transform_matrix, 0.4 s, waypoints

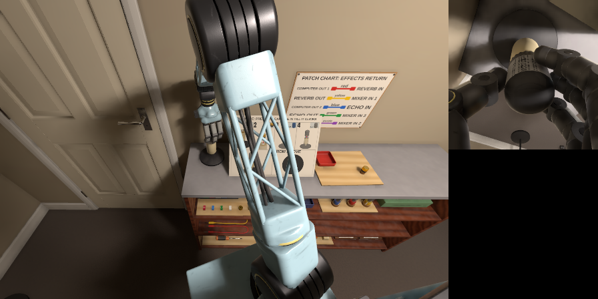R 704 0 1001, 0 -1 -100, -100 -7 0, 44, tips 0 -29 176, 30 19 176, 0 39 179, -30 21 177. Camera 18 176 1623, 65 -24 -72, -34 -94 0
matrix: 0.069 -0.998 -0.003 0.704 -0.998 -0.069 -0.006 0.000 0.005 0.003 -1.000 1.001; gripper: 0.044; thumb: 0.000 -0.029 0.176; index: 0.030 0.019 0.176; middle: 0.000 0.039 0.179; ring: -0.030 0.021 0.177

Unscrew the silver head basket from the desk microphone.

matrix: 0.067 -0.998 0.001 0.703 -0.998 -0.067 -0.005 0.001 0.005 -0.001 -1.000 1.014; gripper: 0.029; thumb: 0.000 0.001 0.164; index: 0.030 0.010 0.173; middle: 0.000 0.019 0.174; ring: -0.030 0.010 0.173
